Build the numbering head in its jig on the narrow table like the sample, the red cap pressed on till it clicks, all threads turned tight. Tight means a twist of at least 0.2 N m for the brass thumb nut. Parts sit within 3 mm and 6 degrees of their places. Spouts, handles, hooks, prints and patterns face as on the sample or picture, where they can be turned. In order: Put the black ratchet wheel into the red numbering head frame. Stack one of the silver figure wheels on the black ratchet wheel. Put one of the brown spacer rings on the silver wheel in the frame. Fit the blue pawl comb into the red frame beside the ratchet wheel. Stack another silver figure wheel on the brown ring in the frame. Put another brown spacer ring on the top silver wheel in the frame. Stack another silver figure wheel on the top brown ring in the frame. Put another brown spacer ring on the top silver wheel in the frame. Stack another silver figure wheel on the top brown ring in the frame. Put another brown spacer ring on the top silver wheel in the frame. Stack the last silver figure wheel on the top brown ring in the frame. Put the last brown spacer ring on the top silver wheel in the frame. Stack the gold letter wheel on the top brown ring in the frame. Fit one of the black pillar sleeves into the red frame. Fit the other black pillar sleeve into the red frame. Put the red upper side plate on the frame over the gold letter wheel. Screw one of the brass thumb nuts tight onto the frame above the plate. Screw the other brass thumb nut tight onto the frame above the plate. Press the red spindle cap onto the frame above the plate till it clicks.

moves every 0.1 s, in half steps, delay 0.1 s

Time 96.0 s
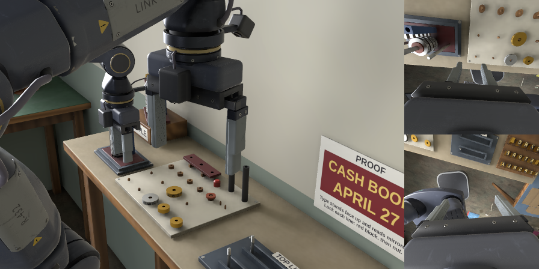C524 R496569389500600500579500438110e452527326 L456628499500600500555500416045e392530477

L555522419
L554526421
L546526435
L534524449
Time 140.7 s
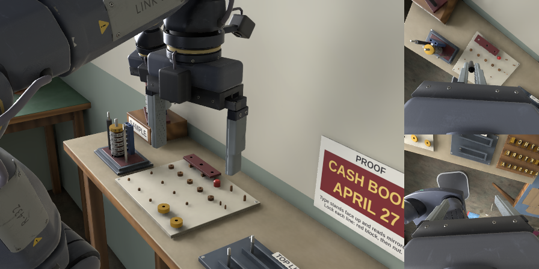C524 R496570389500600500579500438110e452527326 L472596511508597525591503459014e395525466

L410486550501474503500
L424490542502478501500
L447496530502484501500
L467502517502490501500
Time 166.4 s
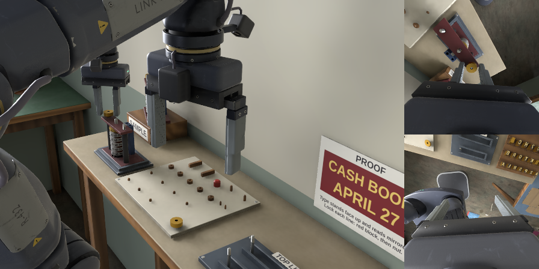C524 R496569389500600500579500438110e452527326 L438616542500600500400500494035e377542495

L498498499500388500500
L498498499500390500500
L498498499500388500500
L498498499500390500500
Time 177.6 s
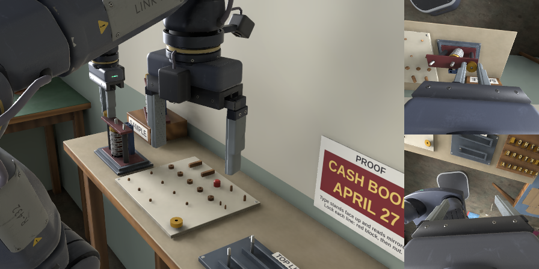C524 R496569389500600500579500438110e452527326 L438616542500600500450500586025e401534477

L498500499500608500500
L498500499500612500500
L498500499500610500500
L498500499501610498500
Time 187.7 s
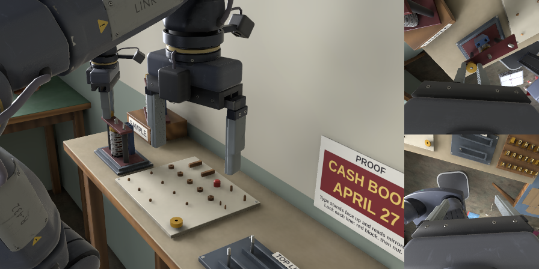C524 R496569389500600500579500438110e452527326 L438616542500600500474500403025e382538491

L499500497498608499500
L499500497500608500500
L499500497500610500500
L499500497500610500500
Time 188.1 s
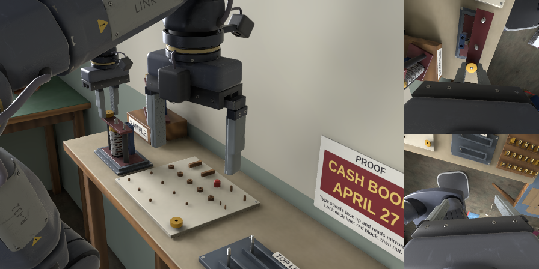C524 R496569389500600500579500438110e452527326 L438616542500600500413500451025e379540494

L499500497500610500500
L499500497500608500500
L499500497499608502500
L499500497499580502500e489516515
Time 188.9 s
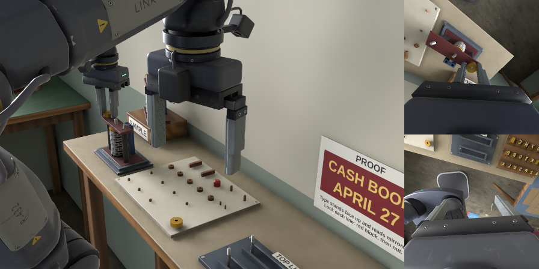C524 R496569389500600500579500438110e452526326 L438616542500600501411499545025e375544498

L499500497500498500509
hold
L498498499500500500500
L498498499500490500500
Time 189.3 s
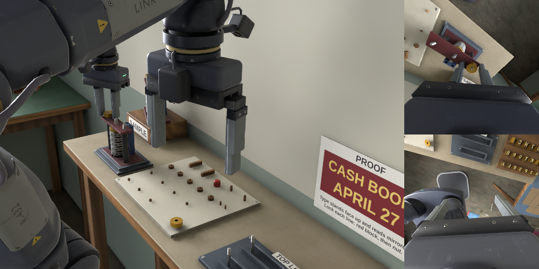C524 R496569389500600500579500438110e452526326 L438617542499600500411499545034e375544498

L498498499500450500500
L500498500500412500500
L501498498501394498500
L499498497500390500500
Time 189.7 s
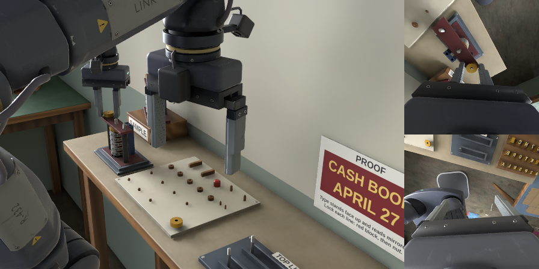C524 R496569389500600500579500438110e452526326 L438617542500600500400500492034e377542496

L498498499500392500500
L498498499500392500500
L498498499500390500500
L499498497500390500500
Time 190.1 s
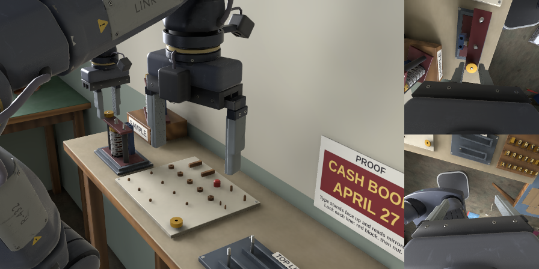C524 R496569389500600500579500438110e452526326 L438617542500600499437499423034e380540493

L498498499502392501500
L498498499502390501500
L499498497500390500500
L499500497500394500500
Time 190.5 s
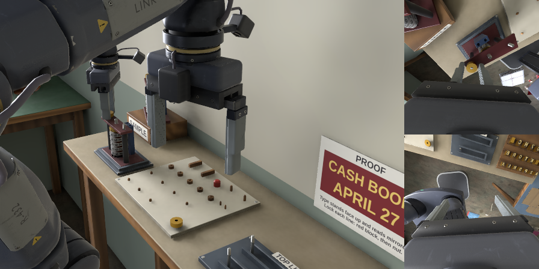C524 R496569389500600500579500438110e452526326 L438617542500600500512500401034e383537490

L498500499500392500500
L501498498500390500500
L501498498500392500500
L498498499500394500500
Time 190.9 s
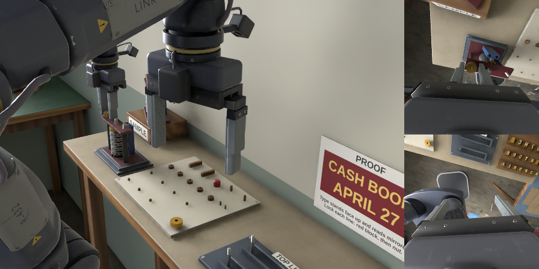C524 R496569389500600500579500438110e452526326 L439617542500600500580500440034e387536487

L496498498500392500500
L498498499502392501500
L499500497502392501500
L499500497501392498500
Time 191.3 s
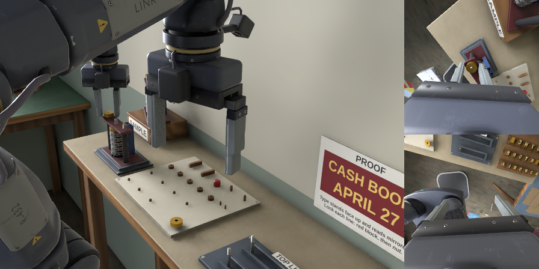C524 R496569389500600500579500438110e452526326 L438617542499600500599501516034e391534484

L498498499501392498500
L498498499500392500500
L498498499500392500500
L498498499500390500500
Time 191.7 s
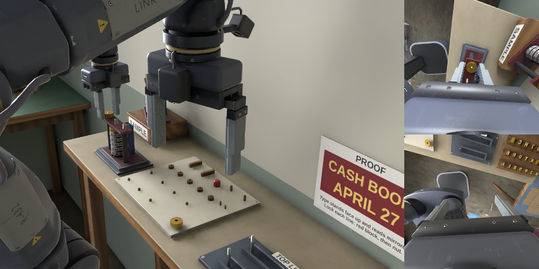C524 R496569389500600500579500438110e452526326 L438617542500600500558500581034e395533481

L498498499500388500500e517500490
L499500497500402500500
L498498499500440500500
hold
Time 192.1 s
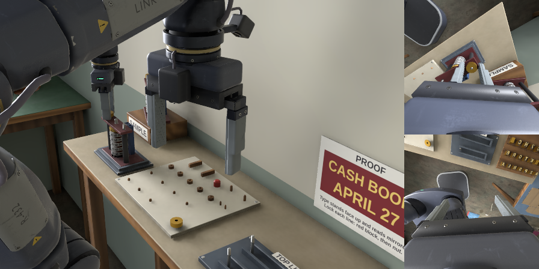C524 R496569389500600500579500438110e452526326 L438617542500600500495500600034e399533479

L498498499502498501500
hold
L498500499500500500500
L498500499500500500466
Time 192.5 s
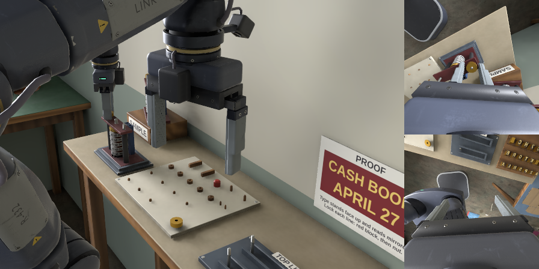C524 R496569389500600500579500438110e452526326 L438617542499600500494500600034e399533479

hold
hold
hold
hold
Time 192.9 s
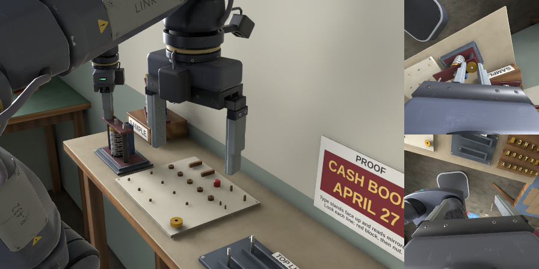C524 R496569389500600500579500438110e452526326 L438617542499600500494500600025e399533479

hold
L498498499500510500500
L498498499500546500500
L498498499498582499500
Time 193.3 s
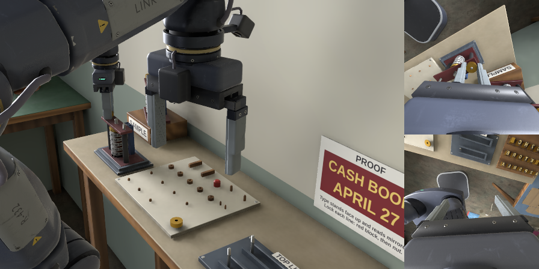C524 R496569389500600500579500438110e452526326 L438617542499600500508500600025e398533480

L498498499498598499500
L498498499500602500500
L498498499500602500500
L498498499498602499500
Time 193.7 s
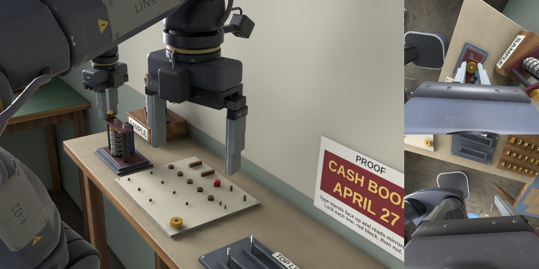C524 R496569389500600500579500438110e452526326 L438617542499600500573500568025e394534482

L498498499498602499500
L498498499500602500500
L498498499500604500500
L498498499500602500500
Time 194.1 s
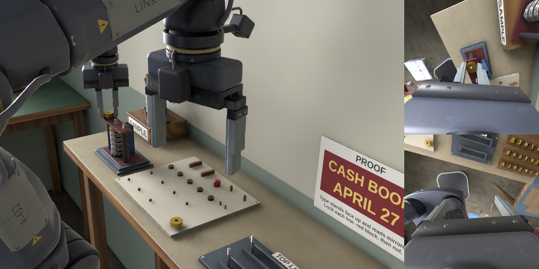C524 R496569389500600500579500438110e452526326 L438617542500600500600500500025e390535485

L498498499500602500500
L498498499500602500500
L498498499500604500500
L499498497500602500500
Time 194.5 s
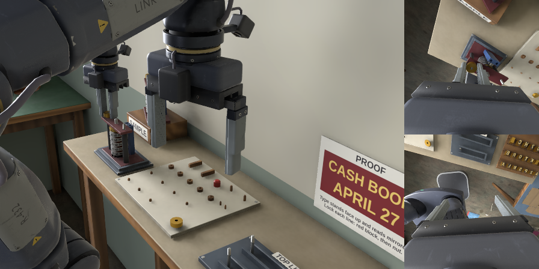C524 R496569389500600500579500438110e452526326 L438617542500600500572500431025e386536488

L499498497500600500500
L499498497498602499500
L499498497498602499500
L499498497500602500500
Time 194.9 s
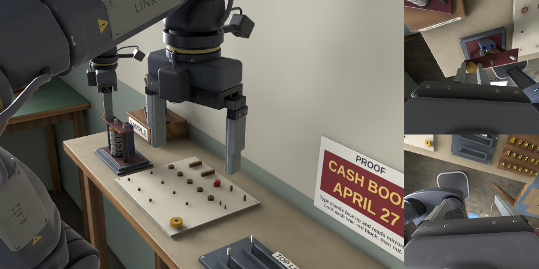C524 R496569389500600500579500438110e452526326 L438617542500600500506500400025e383537491

L499500497500604500500
L499500497500600500500
L499498497500586500500
L499498497500574500500
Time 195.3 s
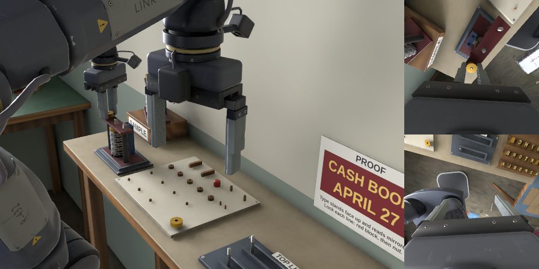C524 R496569389500600500579500438110e452526326 L438617542500600500440500420025e380539493

L499498497500568500500
L499498497498566499500
L499498497498566499500
L499498497500564500500
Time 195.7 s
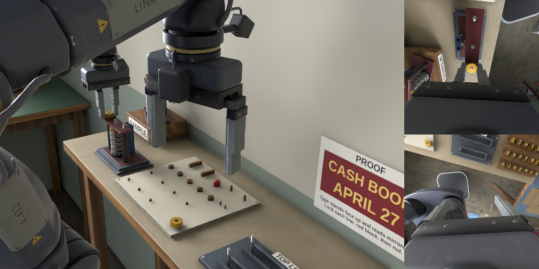C524 R496569389500600500579500438110e452526326 L438617542500600500409500459025e379541494

L499498497500566500500
L499498497500564500500
L498498499500564500500
L498498499500566500500
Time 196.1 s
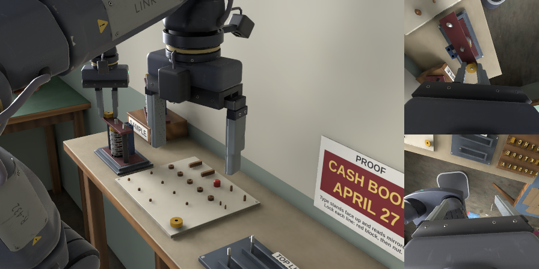C524 R496569389500600500579500438110e452526326 L438617542500600500400500506024e377542496

L498500499500566500500e491514511
L498498499500558500500
L498498499500536500500
hold
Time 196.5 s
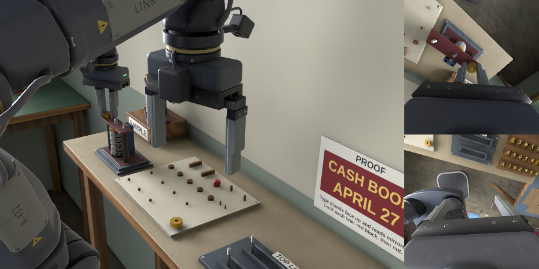C524 R496569389500600500579500438110e452527326 L438617542500600500410500544024e375544498

L498498499500496500500
hold
hold
hold
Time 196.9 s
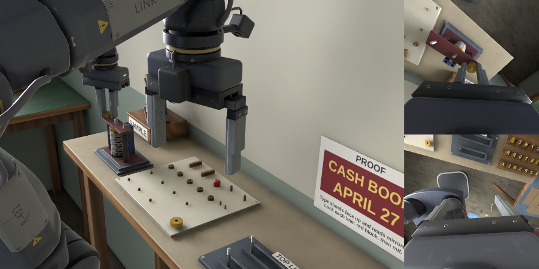C524 R496569389500600500579500438110e452527326 L438617542500600500409500542024e375544497

hold
L498498499500506500500
L498498499500512500500
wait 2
L498498499500516500500
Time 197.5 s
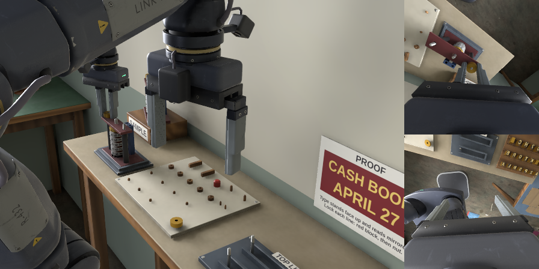C524 R496569389500600500579500438110e452527326 L438617542500600500412500547024e375544498

L498498499500528500500
L498498499500522500500
hold
hold
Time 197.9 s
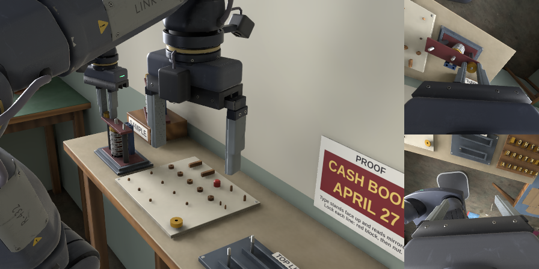C524 R496569389500600500579500438110e452527326 L438617542500600500418500557024e375545498

L499498497500502500511
hold
hold
hold
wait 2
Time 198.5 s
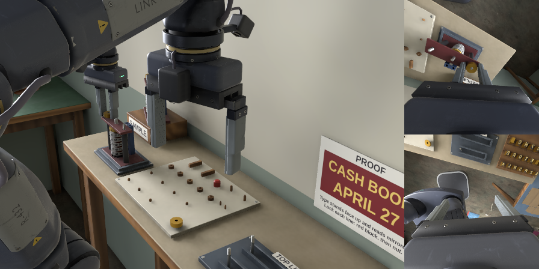C524 R496569389500600500579500438110e452527326 L438617542500600500419500558035e375545498

L498498499
L498488499500498500500
L500478496500492500500
L506468485500482500500
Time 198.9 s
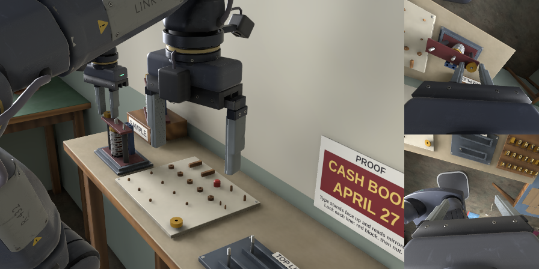C524 R496569389500600500579500438110e452527326 L438615542500600500417500556035e375544497

L513468473500472500500
L523476453501466498500
L531488439500464500500
L535494430500464500500
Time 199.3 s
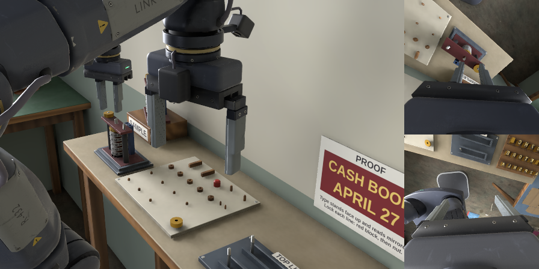C524 R496569389500600500579500438110e452527326 L443610533500600500407500536035e377540493

L538498427500462500500
L537500426500462500500
L538504429500462500500
L535510430500462500500
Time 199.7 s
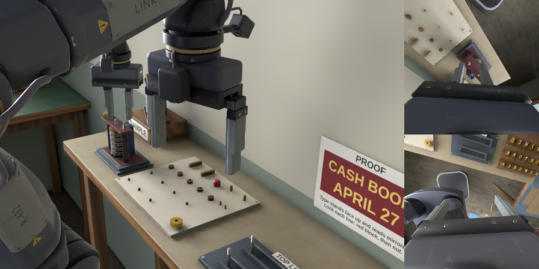C524 R496569389500600500579500438110e452527326 L451610518500600500400500508035e381536489

L535516430500464500500
L534522432500464500500
L536524433501462498500
L534526432501462498500
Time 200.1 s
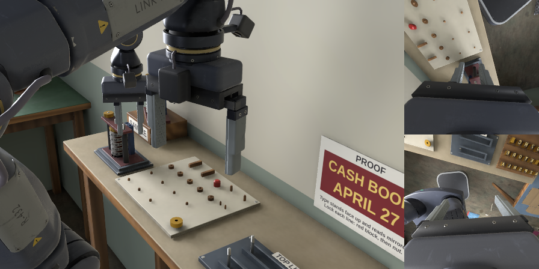C524 R496569389500600500579500438110e452527326 L460615504500600501402500481035e387534485

L534526432500462500500
L534526434500464500500
L534524432500464500500
L534524434500464500500
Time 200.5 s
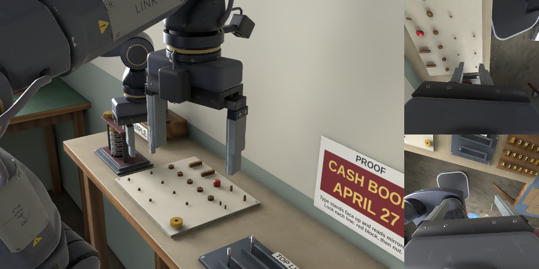C524 R496569389500600500579500438110e452527326 L467621489499600501411500455035e395534481

L534526434501464498500
L534526434501462498500
L535526430498462499500
L535526430498462499500
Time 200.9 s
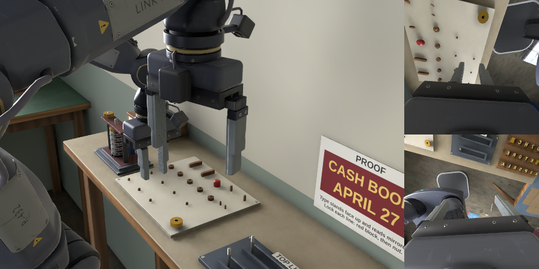C524 R496569389500600500579500438110e452527326 L475627475500600501426500432035e405534476

L534526432500462500500
L533524436501464498500
L533524436501464498500
L526520446500470500500
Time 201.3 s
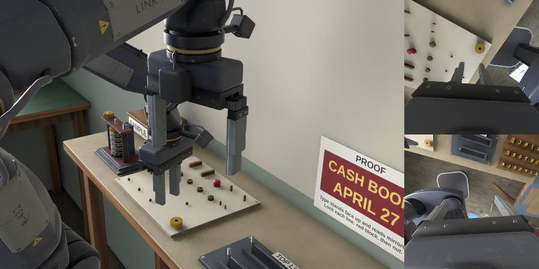C524 R496570389500600500579500438110e452527326 L483632461500600501448500415035e415536469

L519518460500478500500
L509516478500488500500
L501512492
L496508498
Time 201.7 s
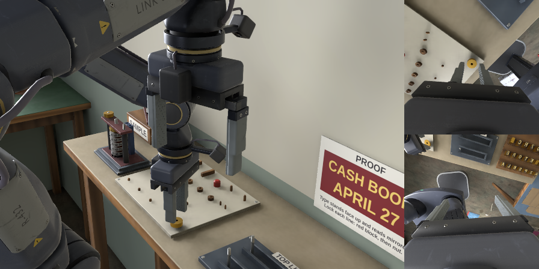C524 R497570389500600500579500438110e452527326 L486636455499600501457500410035e419538465

L496502500499500497500
hold
hold
L498498499
